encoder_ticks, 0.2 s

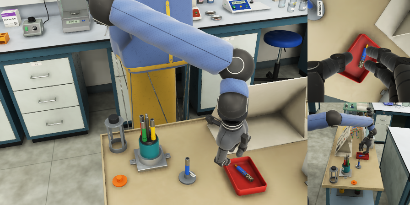R joints 109 5 -123 63 -67 48 28, 899 51 911, -25 19 -95, -48 83 29, 23, tips 0 -24 176, 15 23 178, -15 22 178. Torso joints 590. Camera 1529 -311 1584, -82 16 -55, 22 97 -6
3283,2108,644,2761,1284,2599,2368,23,0,-24,176,15,23,178,-15,22,178,590

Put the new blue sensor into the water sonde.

3306,2161,692,2844,1239,2507,2546,23,0,-23,176,15,22,178,-15,22,178,590
